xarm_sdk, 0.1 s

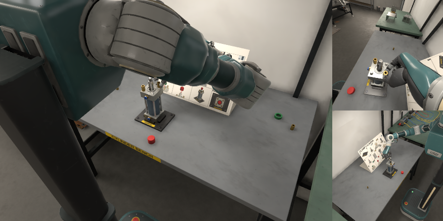R 435 86 194, -42 9 -90, 22 98 -1, 1, tips 14 34 124, 16 57 126, 6 44 70, -9 40 62, -21 40 56. Base. Camera -219 -387 771, 61 42 -67, 52 -85 -6
arm.set_servo_cartesian([434.8, 85.9, 194.0, -179.5, -25.5, 167.3])
arm.set_gripper_position(12)
arm.move_thumb(14.3, 33.9, 123.9)
arm.move_index(16.2, 56.8, 125.5)
arm.move_middle(6.2, 43.7, 70.4)
arm.move_ring(-9.5, 40.0, 62.5)
arm.move_little(-20.8, 39.8, 56.3)
base.move(0.0, 0.0, 0.0)

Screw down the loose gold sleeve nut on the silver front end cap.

arm.set_servo_cartesian([432.9, 84.6, 193.7, -179.5, -25.6, 141.8])
arm.set_gripper_position(0)
arm.move_thumb(16.4, 45.8, 121.0)
arm.move_index(17.8, 46.3, 121.4)
arm.move_middle(6.2, 43.7, 68.2)
arm.move_ring(-9.5, 40.0, 59.5)
arm.move_little(-20.9, 39.8, 54.3)
base.move(-0.1, 0.1, 0.0)
